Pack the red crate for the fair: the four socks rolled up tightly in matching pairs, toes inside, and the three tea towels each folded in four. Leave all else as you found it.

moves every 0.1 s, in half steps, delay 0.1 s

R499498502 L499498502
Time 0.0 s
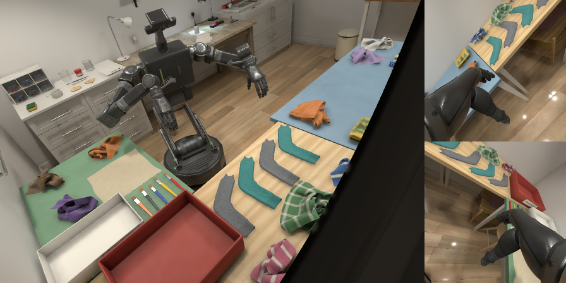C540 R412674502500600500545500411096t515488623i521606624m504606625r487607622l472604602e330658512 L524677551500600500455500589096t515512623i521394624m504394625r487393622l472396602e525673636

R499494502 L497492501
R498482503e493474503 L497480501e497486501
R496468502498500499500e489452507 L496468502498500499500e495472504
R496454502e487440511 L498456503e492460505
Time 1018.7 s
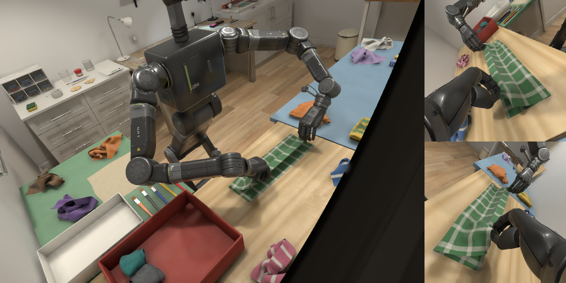C540 R505688407508599507573489568000t516546621i521560625m504559625r487554622l472556609e409645390 L566687458493599493577510563000t516454621i521441626m504445625r488449622l472446609e575612543

R479476523 L481476524
R479478523 L479478523
R480482521e483488494 L483482520e499484521
R484486519 L487486518
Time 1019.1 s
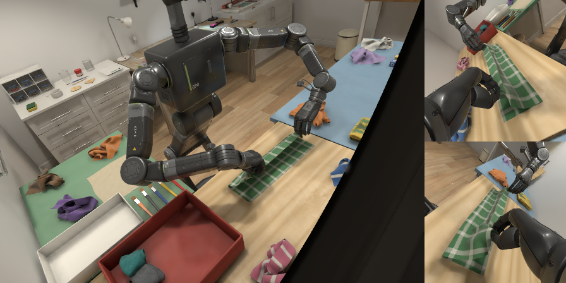C540 R502683412508599507573490568000t516546621i521560625m504559625r487554622l472555609e406644390 L562683463493599493577510563000t516454621i521441626m504445625r488449622l472446609e574610549

R488490512 L490488513
R495498504 L495496504
R500504496 L502502497
R505508491 L508510491
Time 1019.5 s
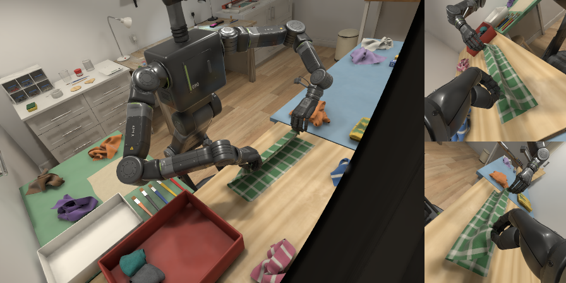C540 R500681414508599507573490568000t516546621i521560625m504559626r487554622l472555609e404642389 L561681465493599493577510563000t516454621i521441626m504445625r488449622l472446609e574608552

R509512489 L510514487
R511514486 L511516486
R509516485 L511518486
R509518485 L513518487
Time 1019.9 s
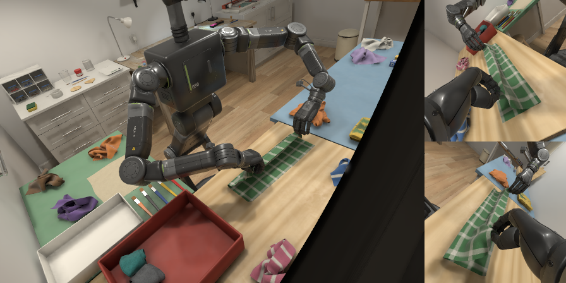C540 R502684412508599507573489568000t516546621i521560625m504559625r487554622l472555609e406643390 L563684463492599493577510563000t516454621i521441626m504445625r488449622l472446609e574610548

R510520487 L510520487
R508520486 L510520487500500500500
R507522488 L510522487
R506520490 L509520489
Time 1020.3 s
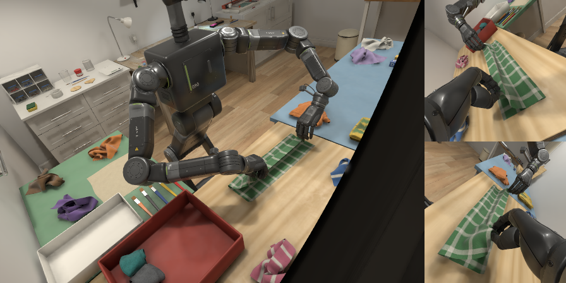C540 R504688409508599507573489568000t516546621i521560625m504559626r487554622l472555609e408645390 L565689460492599494577510563000t516454621i521441626m504445625r488449622l472446609e574613544

R505518491 L505518491
R504514493 L503514495
R503510495 L502508497
L501504498
